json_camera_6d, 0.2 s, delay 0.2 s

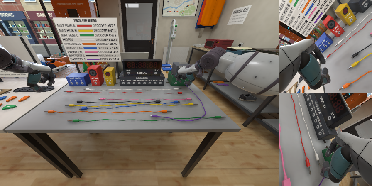R 323 -75 688, 23 63 75, -64 -48 60, 7, tips 24 39 133, 26 78 135, 9 54 93. L -496 -29 497, -27 75 60, -1 62 -78, 5, tips 24 -40 133, 26 -77 135, 9 -54 93. Base. Head 0 33. Camera 396, 0 -84 -55
{"right": {"position": [0.323, -0.075, 0.688], "rotation": [-0.733, 0.615, -0.292, -0.641, -0.481, 0.598], "gripper": 0.007, "thumb": [0.024, 0.039, 0.133], "index": [0.026, 0.078, 0.135], "middle": [0.009, 0.054, 0.093]}, "left": {"position": [-0.496, -0.029, 0.497], "rotation": [0.964, 0.211, 0.162, -0.005, 0.625, -0.781], "gripper": 0.005, "thumb": [0.024, -0.040, 0.133], "index": [0.026, -0.077, 0.135], "middle": [0.009, -0.054, 0.093]}, "base": [0.000, 0.000, 0.000], "head": [0.000, 0.577]}

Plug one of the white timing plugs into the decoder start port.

{"right": {"position": [0.322, -0.078, 0.741], "rotation": [-0.758, 0.603, -0.251, -0.603, -0.500, 0.622], "gripper": 0.007, "thumb": [0.024, 0.039, 0.133], "index": [0.026, 0.078, 0.135], "middle": [0.009, 0.055, 0.093]}, "left": {"position": [-0.496, -0.029, 0.497], "rotation": [0.964, 0.210, 0.161, -0.006, 0.625, -0.780], "gripper": 0.006, "thumb": [0.024, -0.039, 0.133], "index": [0.027, -0.077, 0.136], "middle": [0.009, -0.054, 0.093]}, "base": [0.000, 0.000, 0.000], "head": [-0.001, 0.577]}
